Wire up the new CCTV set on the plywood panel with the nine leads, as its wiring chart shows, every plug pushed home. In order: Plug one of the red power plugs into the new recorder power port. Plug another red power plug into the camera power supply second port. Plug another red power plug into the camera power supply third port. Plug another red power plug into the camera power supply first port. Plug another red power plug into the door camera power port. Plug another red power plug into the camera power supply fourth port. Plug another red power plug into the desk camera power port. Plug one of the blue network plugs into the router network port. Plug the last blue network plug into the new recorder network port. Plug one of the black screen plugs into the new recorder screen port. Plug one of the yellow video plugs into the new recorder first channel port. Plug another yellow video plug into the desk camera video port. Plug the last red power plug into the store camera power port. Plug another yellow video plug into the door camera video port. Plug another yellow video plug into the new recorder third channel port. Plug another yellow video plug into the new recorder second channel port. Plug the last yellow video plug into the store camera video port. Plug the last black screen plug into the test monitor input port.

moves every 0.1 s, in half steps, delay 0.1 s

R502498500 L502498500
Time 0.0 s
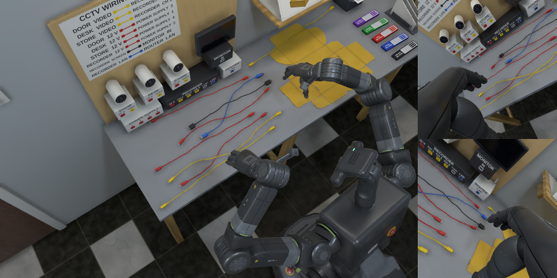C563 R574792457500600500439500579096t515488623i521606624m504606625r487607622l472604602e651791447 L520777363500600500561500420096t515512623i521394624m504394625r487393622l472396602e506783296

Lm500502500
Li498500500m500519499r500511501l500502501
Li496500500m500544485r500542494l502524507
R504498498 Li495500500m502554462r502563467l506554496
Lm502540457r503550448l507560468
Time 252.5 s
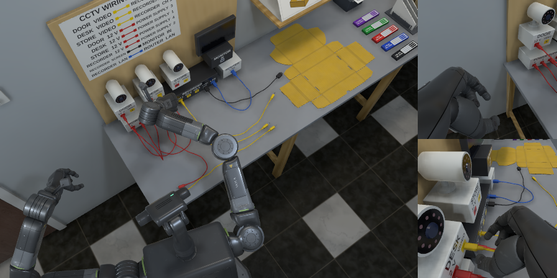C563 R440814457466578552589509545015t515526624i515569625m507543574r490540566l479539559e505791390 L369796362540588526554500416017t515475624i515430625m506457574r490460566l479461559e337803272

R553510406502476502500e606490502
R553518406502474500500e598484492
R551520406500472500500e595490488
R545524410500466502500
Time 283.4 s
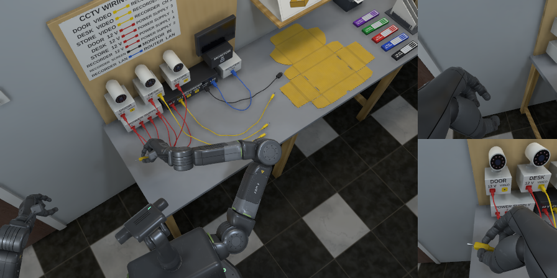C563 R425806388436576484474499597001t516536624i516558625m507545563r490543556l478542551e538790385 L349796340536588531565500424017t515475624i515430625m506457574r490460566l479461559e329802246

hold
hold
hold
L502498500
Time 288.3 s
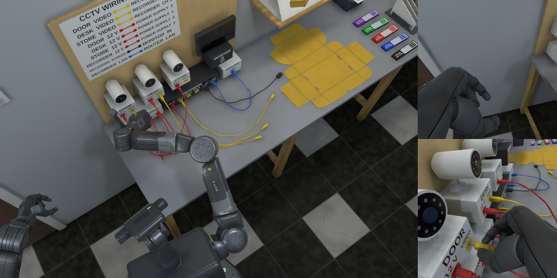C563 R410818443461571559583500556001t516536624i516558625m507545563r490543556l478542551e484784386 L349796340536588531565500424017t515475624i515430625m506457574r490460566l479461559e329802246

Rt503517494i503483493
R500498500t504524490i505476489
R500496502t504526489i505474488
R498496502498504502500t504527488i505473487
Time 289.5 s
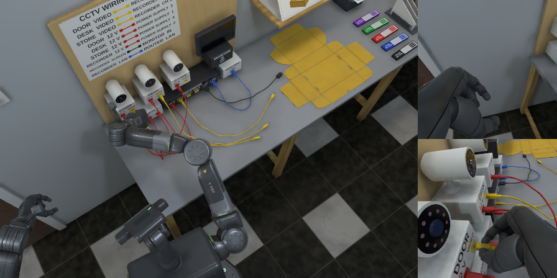C563 R408817445463571560589509544000t513538623i517558625m507545563r490543556l478542551e478786384 L349796340536588531565500424017t515475624i515430625m506457574r490460566l479461559e329802246

R495502510500500502500
hold
hold
hold
R500500502
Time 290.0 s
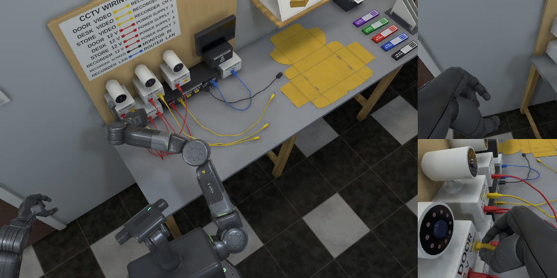C563 R407817446463571560589510544000t514538623i516558625m507545563r490543556l478542551e477786384 L349796340536588531565500424017t515475624i515430625m506457574r490460566l479461559e329802246

R504498498t507520492i504479491
R504498498t502507498i501492498
Rt499500500i500501500
Rt499499500i500501500
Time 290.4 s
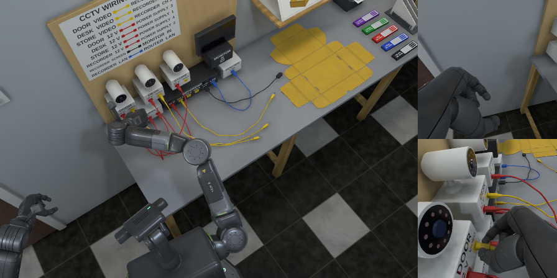C563 R407817445463571560589510544000t514537623i516559625m507545563r490543556l478542551e477786384 L349796340536588531565500424017t515475624i515430625m506457574r490460566l479461559e329802246

Rt500499499i500501499
Rt500498500i500501500
Rt500493500i499505500m500500502r500499501l500499501
Rt501491501i499508500r500500503
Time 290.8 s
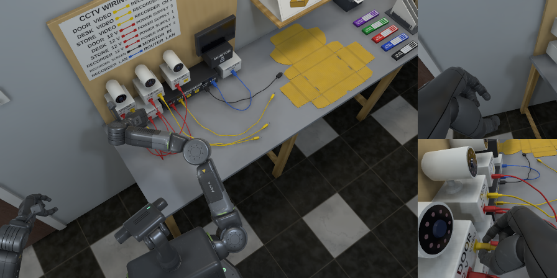C563 R407817445462571560589510544004t513534623i516561625m507545563r490543556l478542551e478786384 L349796340536588531565500424017t515475624i515430625m506457574r490460566l479461559e329802246

Rt501493501i499506500m500499507r500499504l500499504
Rt501497501i500502500m500497506r500498507
Rm500499506l501499506
Rm499500505r500499505
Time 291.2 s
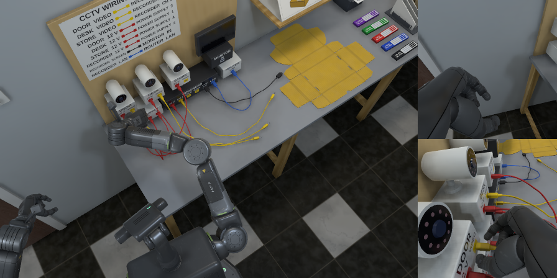C563 R407817445462571560589510544014t514526624i515568625m507543569r490541562l478540555e478786384 L349796340536588531565500424017t515475624i515430625m506457574r490460566l479461559e329802246

R504498498r500500502l501499504
Rr500500502
Rm500500501r500500501
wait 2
R515484481
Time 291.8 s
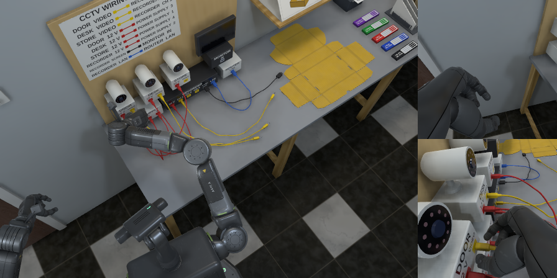C563 R407817445462571560589510544014t514526625i515567625m506543574r490540566l479539560e478786384 L349796340536588531565500424017t515475624i515430625m506457574r490460566l479461559e329802246

R531472461
R550464452500488498500
R566468453498476494500
R573474460497468492500
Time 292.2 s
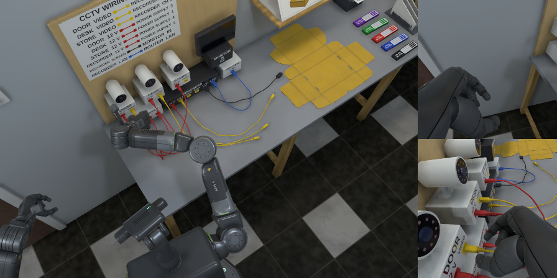C563 R412813439461571559588510547014t514526625i515567625m506543574r490540566l479539560e486781385 L349796340536588531565500424017t515475624i515430625m506457574r490460566l479461559e329802246

R574480466499464490500
R572482470499464490500
R572480470497462490500
R572480470497462490500
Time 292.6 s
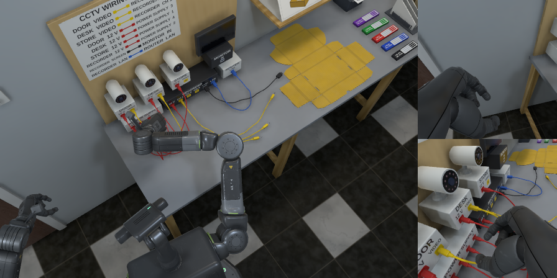C563 R427809431453574548574505567014t515526625i515567625m506543574r490540566l479539560e509778386 L349796340536588531565500424017t515475624i515430625m506457574r490460566l479461559e329802246

R572480470499462490500
R570482470499464490500e599514480
R570482472497464492500e596520476
R568482472497464492500e592528475
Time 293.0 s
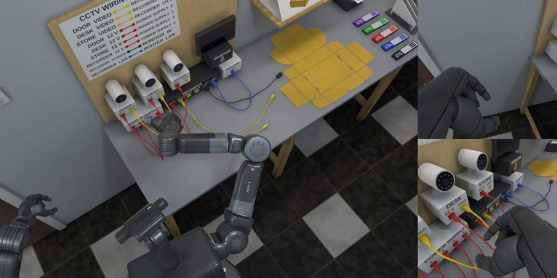C563 R441805424447578533554501584014t515526625i515567625m506543574r490540566l479539560e531780383 L349796340536588531565500424017t515475624i515430625m506457574r490460566l479461559e329802246

R570480472497462490500
R568482470499462490500
R568480470499462492500
R568482470499464490500e564548475
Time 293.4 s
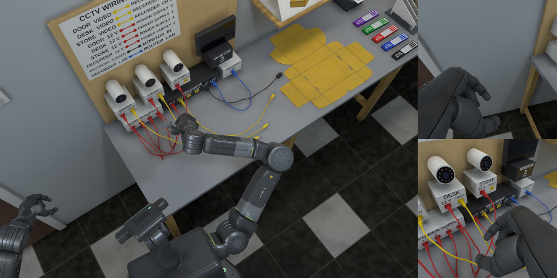C563 R455802418445582518529499596014t515526625i515567625m506543574r490540566l479539560e550787377 L349796340536588531565500424017t515475624i515430625m506457574r490460566l479461559e329802246

R568480470499464490500e554548476
R566482471497464490500
R564482473497464492500
R556482475499468492500
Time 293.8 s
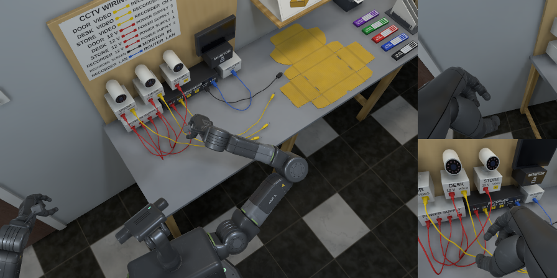C563 R469799411448585503503499600014t515526625i515567625m506543574r490540566l479539560e562797372 L349796340536588531565500424017t515475624i515430625m506457574r490460566l479461559e329802247

R550486478499472492500
R539488483500478494500
R529492488500484496500
R515494491500490498500
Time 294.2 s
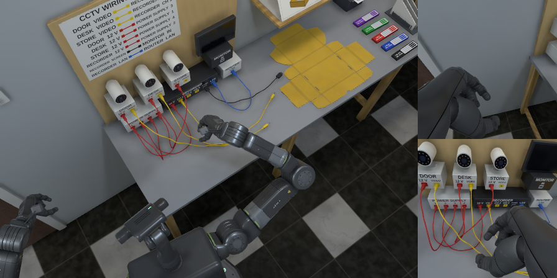C563 R480796406453588492483500599014t515526625i515567625m506543574r490540566l479539560e568802367 L349796340536588531565500424017t515475624i515430625m506457574r490460566l479461559e329802247

R506496496
hold
hold
B500498499
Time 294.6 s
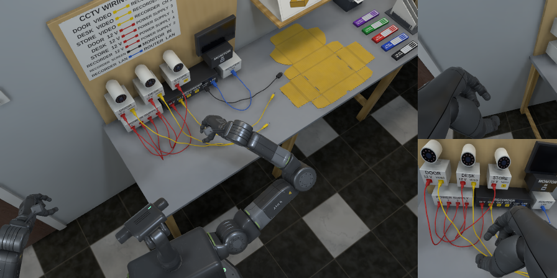C563 R482795406454588490478500598014t515526625i515567625m506543574r490540566l479539560e568803367 L349796340536588531565500424017t515475624i515430625m506457574r490460566l479461559e329802247

B502491495
B504482490
B505472484
B507463479
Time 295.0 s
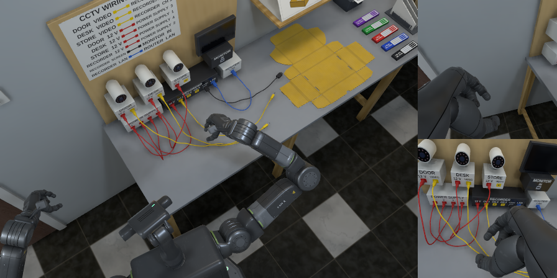C563 R488795408454588491481500598014t515526625i515567625m506543574r490540566l479539560e573803367 L354796345537588530563500423017t515475624i515430625m506457574r490460566l479461559e332802251

B508456475
R504498500500500500500 B509449471
B510443467
B511438465
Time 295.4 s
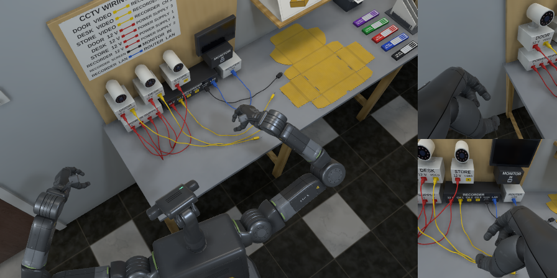C563 R516795418453588495489500599014t515526625i515567625m506543574r490540566l479539560e595803370 L378796367539588527557500418017t515475624i515430625m506457574r490460566l479461559e346802272

R504500500 B511436463
B511434462
R502498496 B511433462
B512432462
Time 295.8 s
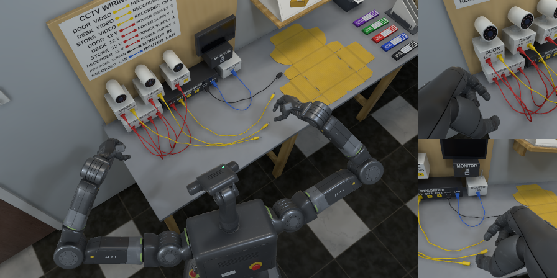C563 R557796429453588500500500600014t515526625i515567625m506543574r490540566l479539560e629803372 L413796393542588522547500412017t515475624i515430625m506457574r490460566l479461559e370802302

B511436464
B510440465
B510444468
B509450471
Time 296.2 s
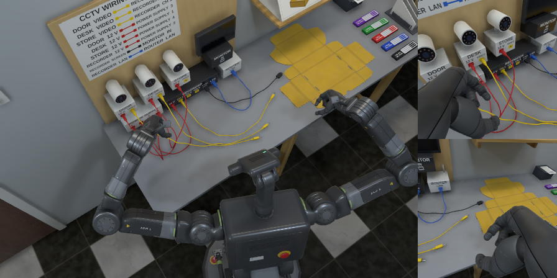C563 R598796434453588505511500599014t515526625i515567625m506543574r490540566l479539560e663803370 L451796414544588518537500407017t515475624i515430625m506457574r490460566l479461559e398802329

B508458476
B506466480
B505474485
B503484491
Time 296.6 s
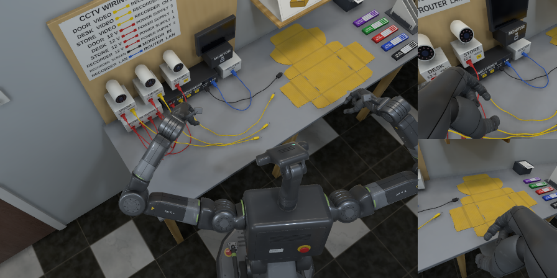C563 R623796435453588508518500598014t515526625i515567625m506543574r490540566l479539560e686802366 L476796426545588514531500405017t515475624i515430625m506457574r490460566l479461559e419802346

B502493496
hold
hold
hold
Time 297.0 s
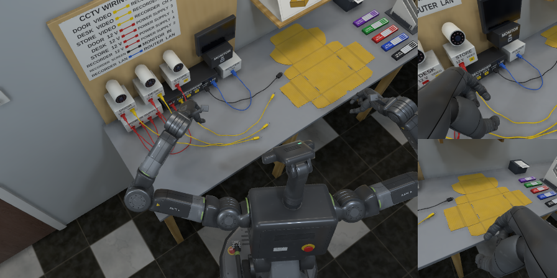C563 R627795435454588509519500598014t515526625i515567625m506543574r490540566l479539560e691802365 L479796427545588514530500404017t515475624i515430625m506457574r490460566l479461559e424803349

hold
hold
hold
hold
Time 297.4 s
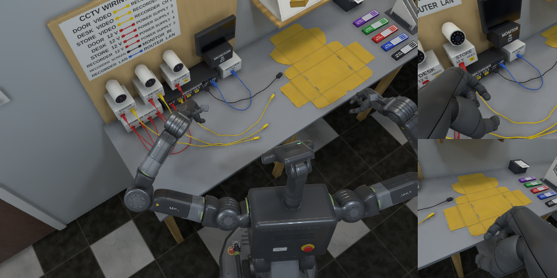C563 R627796435454588509519500598014t515526625i515567625m506543574r490540566l479539560e691803365 L479796428545588514529500404017t515475624i515430625m506457574r490460566l479461559e424802350

L518512501502496498500i500501500
L541528505504492496500t501496499i501503499e499512512
L561546511503490492500t500499500i500501500e501508516
L571556514503488492500t500496500i500503500
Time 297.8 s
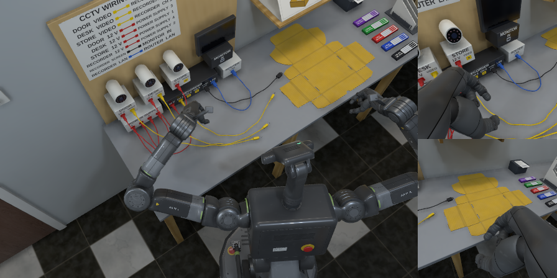C563 R627796435454588509519500598014t515526625i515567625m506543574r490540566l479539560e691803365 L485800429546587517533501406014t515473624i516432625m506457574r490460566l479461559e424803351

L579558514505486490500t501491498i501508498m500500498r500500498l500500498
L581560512507484489500t500502500i499500500m500499500r500500501l501500500
L581562514507484489500i499497501r500500501l500500501
L581562514505486490500
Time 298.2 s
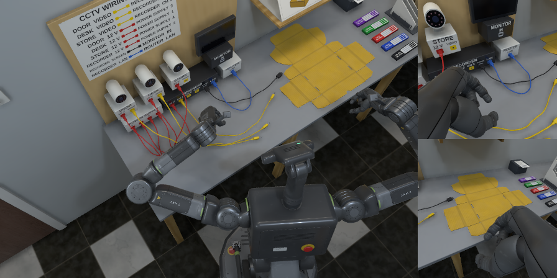C563 R627796435454588509519500598014t515526625i515567625m506543574r490540566l479539560e691802365 L501813432550583525543502410010t515471624i515434624m506456573r490460566l479461559e425803356

L583562513505486490500m500500501
L583562513505484490500e536476577
L581562514505484490500
L581562514505484490500
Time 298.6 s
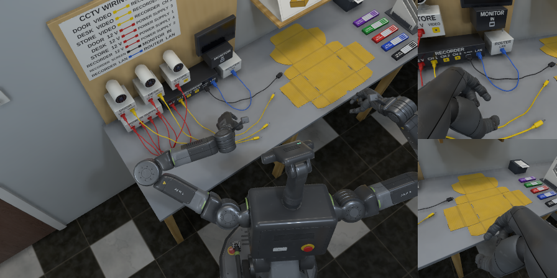C563 R627796435454588509519500598014t515526625i515567625m506543574r490540566l479539560e691803365 L519826436553578534552502415016t515475624i515432626m506456574r490460566l478461560e431799370

L579560514505486490500
L575558512505486490500
L565554511505488490500
L551548508505490492500
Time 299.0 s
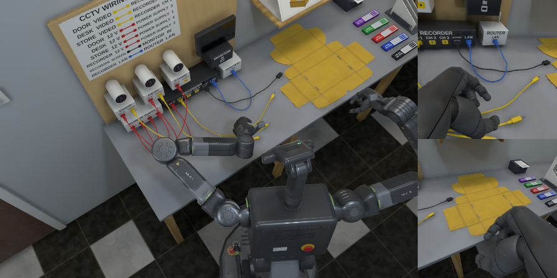C563 R627796435454588509519500598014t515526625i515567625m506543574r490540566l479539560e691803365 L536839439554573542560500420016t515475624i515432626m506456574r490460566l478461560e445798391

L528542504e543516539
L512536501
L500522498
hold
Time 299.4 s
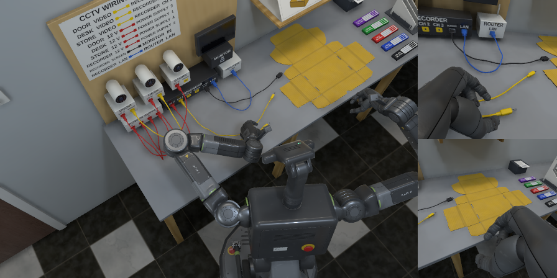C563 R627796435454588509519500598014t515526625i515567625m506543574r490540566l479539560e691802365 L542847441555571545563500422016t515475624i515432626m506456574r490460566l478461560e454802400

L498498498500498500500
hold
hold
L511508513496496502500
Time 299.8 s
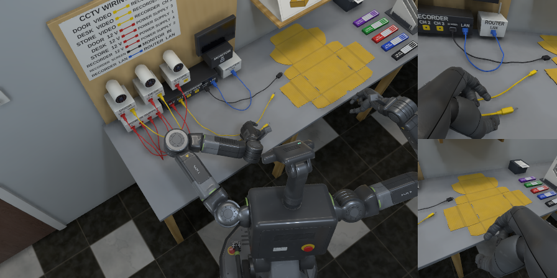C563 R627796435454588509519500598014t515526625i515567625m506543574r490540566l479539560e691802365 L541848441554571545564500423016t515475624i515432626m506456574r490460566l478461560e455803401

L526518526493492507500
L535526531493492509500
L530528528495492508500t500497500i500503500
L520528519496494506500t500492500i500509500
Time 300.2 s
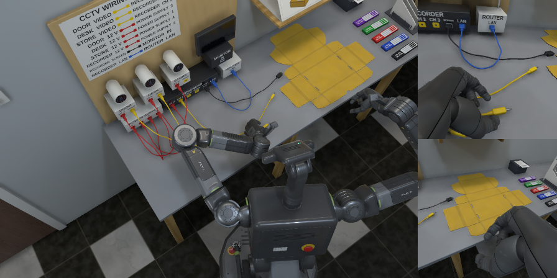C563 R627796435454588509519500598014t515526625i515567625m506543574r490540566l479539560e691802365 L547853446549575544567500426016t515475624i515432626m506456574r490460566l478461560e462803406

L509524509498498502500t500497500i500504500
L500514502t501490498i502510497m500500498r500500498l501500498
Lt500498500i501505500m500500501r499500500l501500500
Lt499497500m500500501
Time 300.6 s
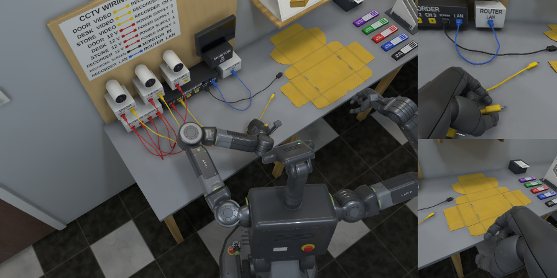C563 R627796435454588509519500598014t515526625i515567625m506543574r490540566l479539560e691802365 L549857448547576544569500427004t517467624i516441624m506456573r490460565l479461559e467805409

Lt498499500i499500500m500500501r500500501
Lt500490497i501508496m500500497r500500498l500500498
Lt501481493i503516492r500500497
Lt501479492i504517492m500500497r500500497l501500497
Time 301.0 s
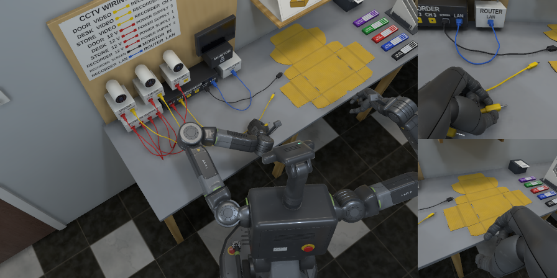C563 R627796435454588509519500598014t515526625i515567625m506543574r490540566l479539560e691802365 L549857448547576544569500427001t517466624i516443624m506456573r490460565l479461559e467805409

Lt500478491i503518492m500500497r500500497l501499497
Lt500479492m500500497r500500497
Lm500500497r500500497l500500498
Lm500500497r500500497l500500498
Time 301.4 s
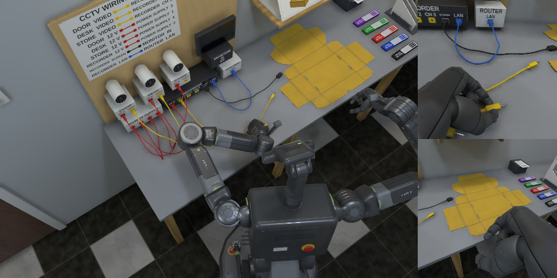C563 R627796435454588509519500598014t515526625i515567625m506543574r490540566l479539560e691802365 L549857448547576544569500427000t517465623i516444624m506456569r490460561l479460555e467805409

hold
Lm500500497r500499497l500499498
hold
L498494498m500500497l500499498
L498470498
L494444504500498500500t500483494i503515494m500499498r500499499l500499499
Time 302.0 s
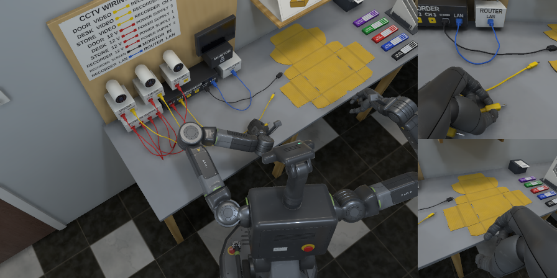C563 R627796435454588509519500598014t515526625i515567625m506543574r490540566l479539560e691802365 L549856448547577544569500427000t516465623i516444624m506456564r490459557l478459552e467805409

L475424518502490498500t500490497i501509497l500499499
L457420536504482498500t500493498i500507498r500498499
L444424549506478498500
L436432555506474496500e480472478
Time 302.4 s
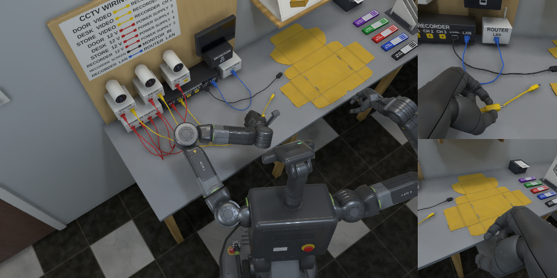C563 R627796435454588509519500598014t515526625i515567625m506543574r490540566l479539560e691802365 L543841454544575549575500433002t516465624i516443625m506455563r490458556l478458551e464799406

L432438558506470496500t501491497i501509497
L430440556506468498500
L431456546506466498500
L437472535506462498500
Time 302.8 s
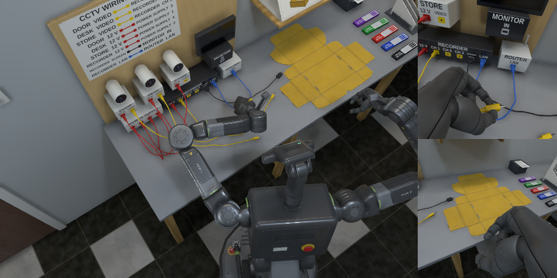C563 R627796435454588509519500598014t515526625i515567625m506543574r490540566l479539560e691802365 L529829466534572560587500451001t516465624i516443625m506455563r490457556l478458551e460794401

L442490525504460498500t501490497i501510497
L449504516502460500500i502510497
L456520507500460500500t501491498i501509497e523494512
L460526501500462500500e527482510
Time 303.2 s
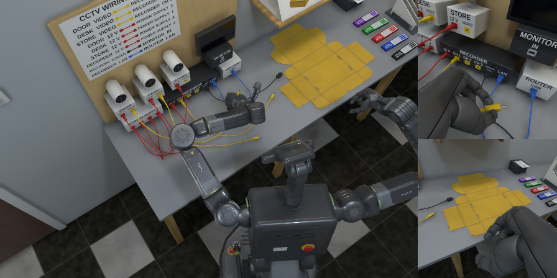C563 R627796435454588509519500598014t515526625i515567625m506543574r490540566l479539560e691802365 L516828472516571569597500477001t516465624i516443625m506455563r490457556l478458551e462793402

L460528499502462502500e531476506
L462528499502462502500e535470505
L460530499500460500500e539472507
L460528499500460500500t502490497i502510497e539476507
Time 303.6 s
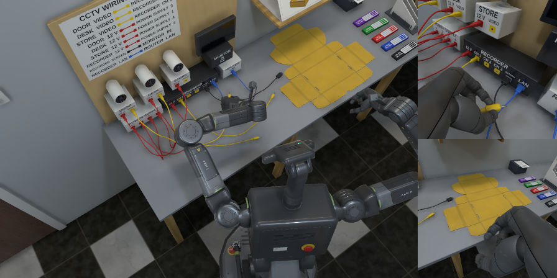C563 R627795435454588509519500598014t515526625i515567625m506543574r490540566l479539560e691802364 L508834472496570571600501505001t516465624i516443625m506455563r490457556l478458551e468789403

L460532499498460500500t502491497i502509497e539480507
L462530501500462500500t502490497e533498513
L460526501500462500500t501491497i501508497e525512516
L458528501500462500500e514528519
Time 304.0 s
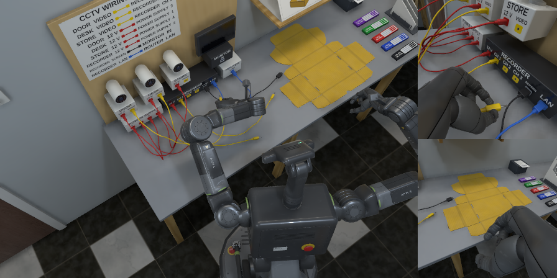C563 R627796435454588509519500598014t515526625i515567625m506543574r490540566l479539560e691803365 L499841473476570567594501533001t517465624i517443625m506455563r490457556l478458551e475785405

L450532508500464500500t501492498e509532517
L441530517500470500500i501509497e503530514
L436528525500482500500t500491497
L438518533
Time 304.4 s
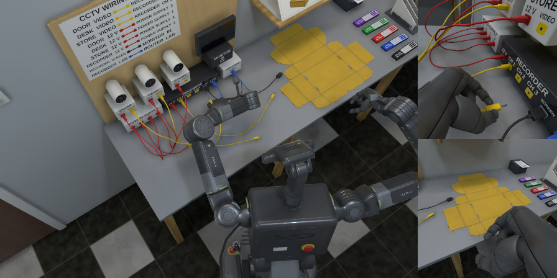C563 R627796435454588509519500598014t515526625i515567625m506543574r490540566l479539560e691802365 L487848475461571559584501554002t517465624i516443625m506455563r490457556l478458551e477791408

L451508534
L468502531500500500500t501488497i502512496
L485498517t501490497i502510496
L494498504
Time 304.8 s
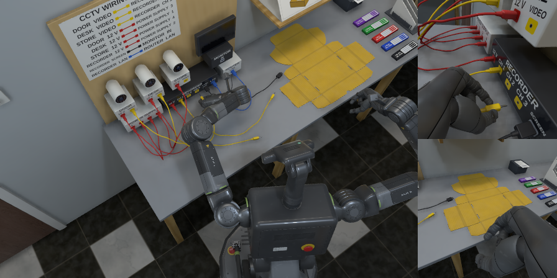C563 R627796435454588509519500598014t515526625i515567625m506543574r490540566l479539560e691802365 L479850482460571559583501556001t516465624i516443625m506455563r490457556l478458551e475794409

Lt501491497i501509497
hold
hold
L496498504500498498500
